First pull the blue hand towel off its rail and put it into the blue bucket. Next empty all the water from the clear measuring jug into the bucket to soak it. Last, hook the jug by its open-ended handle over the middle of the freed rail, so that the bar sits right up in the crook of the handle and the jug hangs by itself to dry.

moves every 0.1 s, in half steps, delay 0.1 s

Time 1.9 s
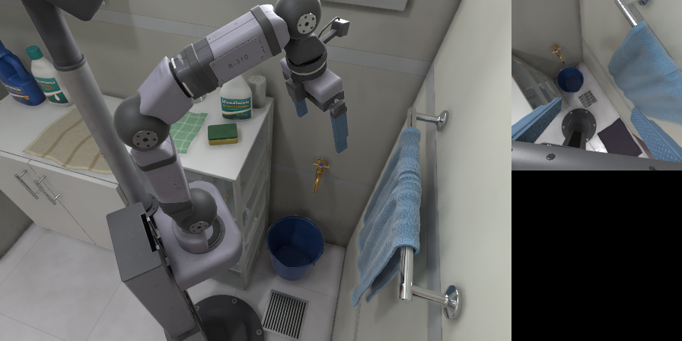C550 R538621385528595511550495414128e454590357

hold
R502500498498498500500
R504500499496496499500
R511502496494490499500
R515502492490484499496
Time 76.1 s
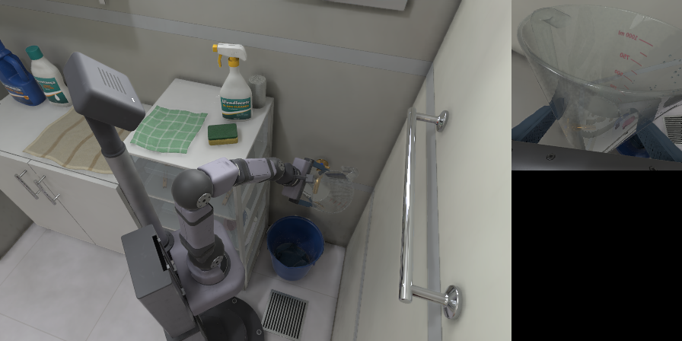C550 R561730427565570528465561429120e466644361

R512422472495516491500
R516406464494520489500
R517400456492524489500
R516400450490526488500
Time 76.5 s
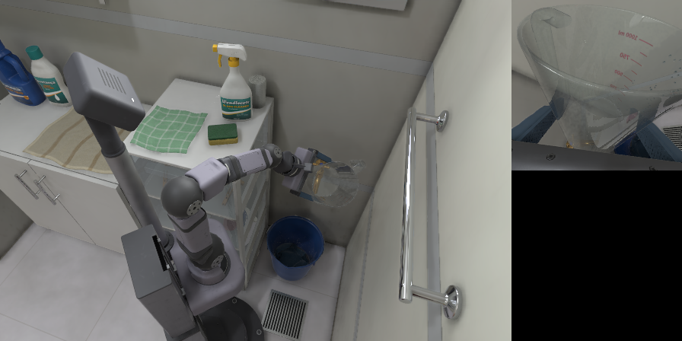C550 R564710419574566514459561432120e460644355

R512400447485524490500
R508402445483524489500
R505404442483524489500
R501404437483524489500
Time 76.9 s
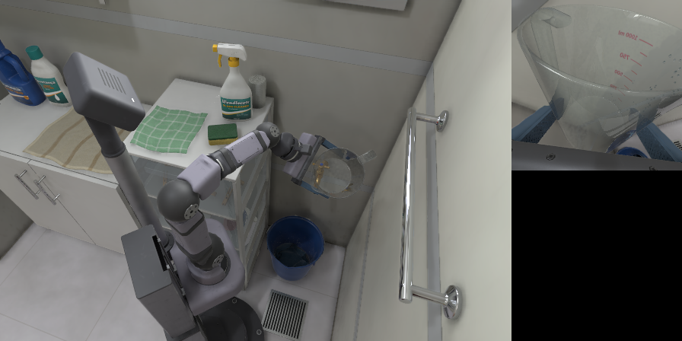C550 R565692408579562496452557434120e459644354

R496406435483524491500
R490408434481524491500
R488410431481524491500
R486410429481526491500
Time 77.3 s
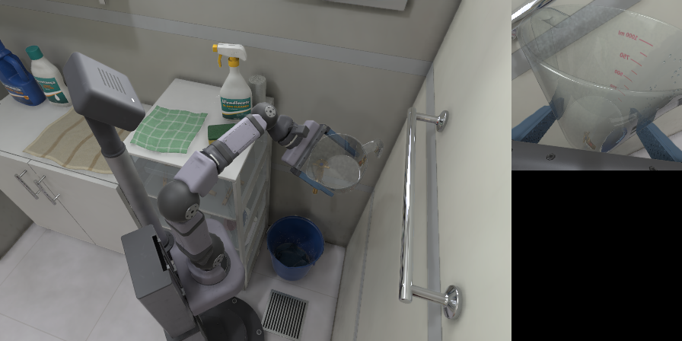C550 R564672394580555475444552436120e460644354

R485412427481528491500
R483416427481528491500
R485416423481528493500
R488420419481530495500
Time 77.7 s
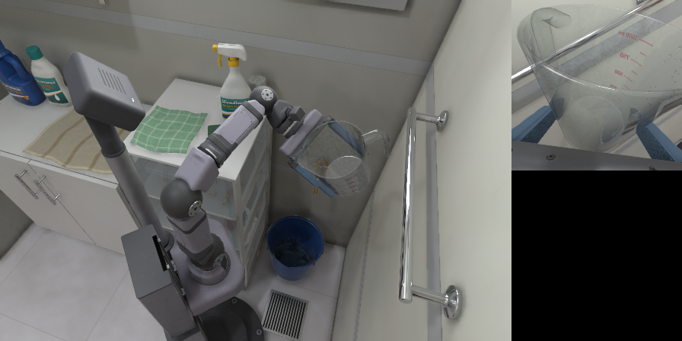C550 R560653378575546453434547441120e461644355

R494426418479530495500
R503436424478530497500
R512456435482526497500
R519478454488520498500
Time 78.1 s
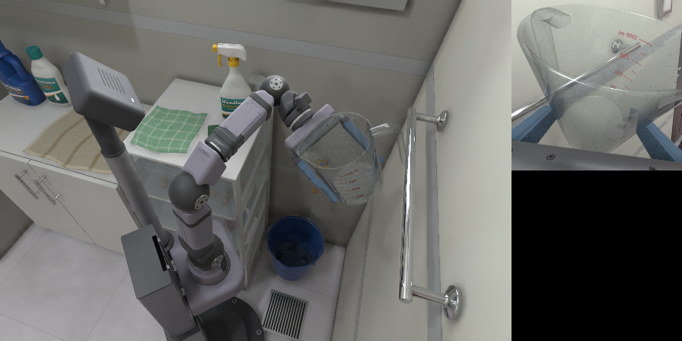C550 R560638361563536431423541451120e465644360

R522496475492514499500
R519510493496508499500
R514512500
R508508501
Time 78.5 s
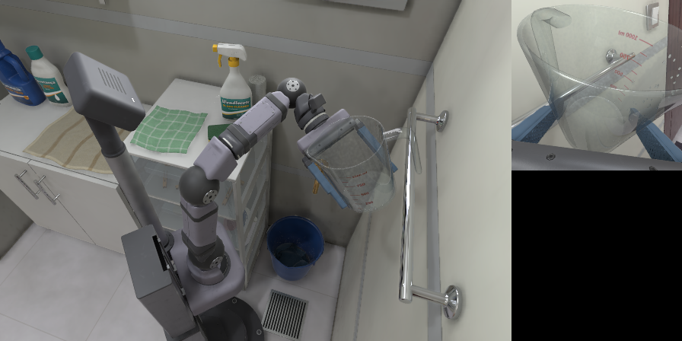C550 R564639356557532424419539456120e470644364

R502504500502500500500
hold
hold
hold
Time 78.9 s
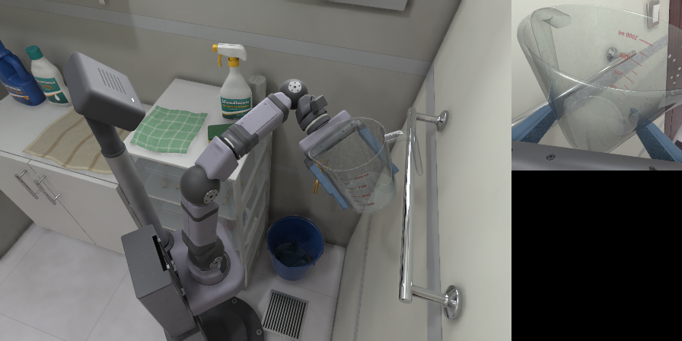C550 R565639356557533424419539456120e470644365

hold
hold
hold
hold
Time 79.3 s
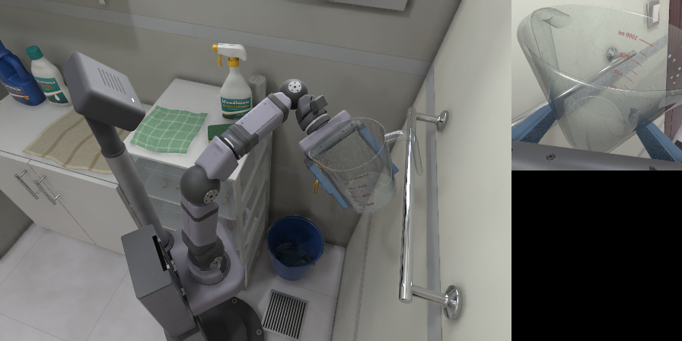C550 R565639356557533424419539456120e470644365

hold
hold
hold
hold
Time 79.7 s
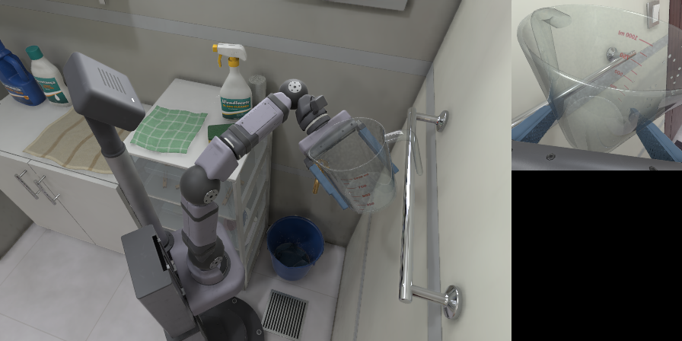C550 R565639356557533424419539456120e470644365

hold
hold
hold
R502502500
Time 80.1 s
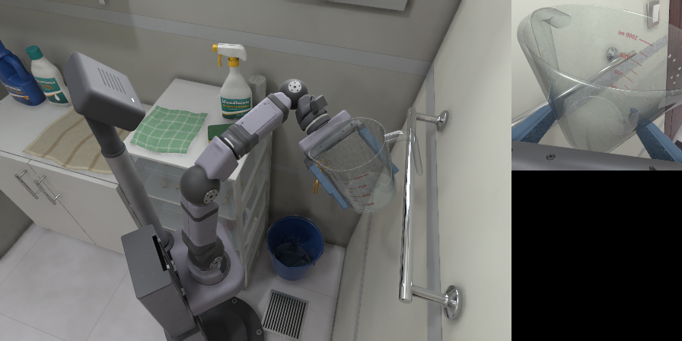C550 R565639356557533424419539456120e470644365

R504506501
R506512499
R508516499500502500500
R510520500
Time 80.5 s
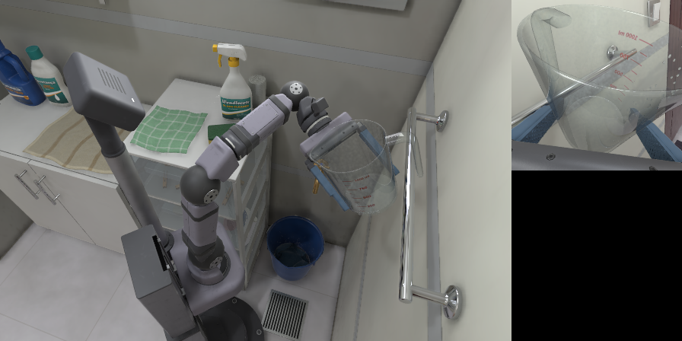C550 R566641356557533424419539457120e470644365

R514526500
R514528498500502500500
R514530498500504500500
R516530500500506498500
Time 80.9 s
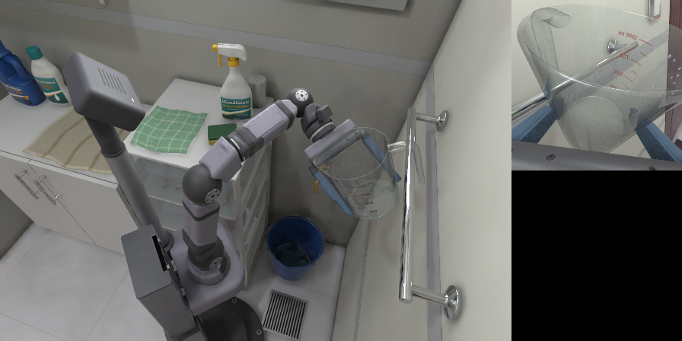C550 R568647356555533423418539458120e471644365

R518530501498506498500
R516530500498506498500
R516530498498506498500
R516530498500506498500
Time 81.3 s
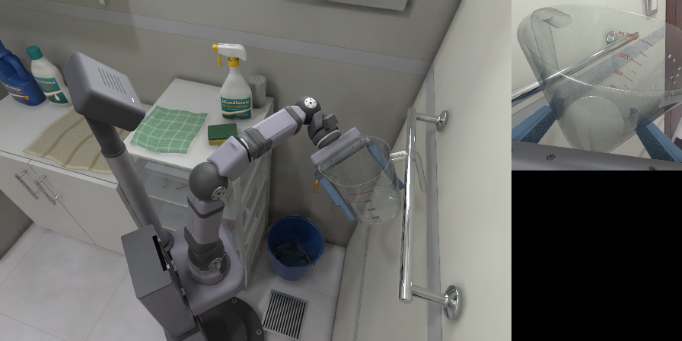C550 R572653356552531420417541462120e475645367

R516530498501504496500
R517530496499504496500
R515528496499504496500
R516528498499504496500
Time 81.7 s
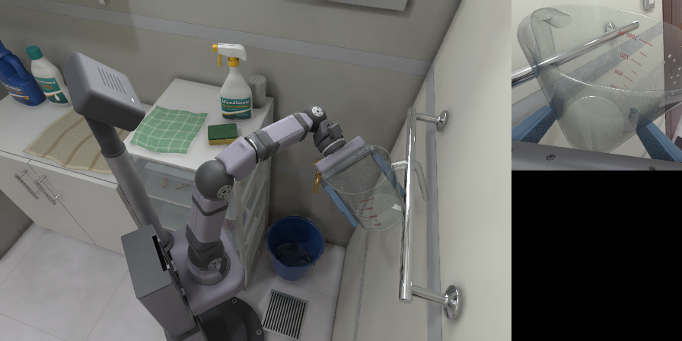C550 R576660355550529418417543464120e478646369

R514526498499502496500
R512522498499502496500
R511518496499502494500
R510518498499502494500
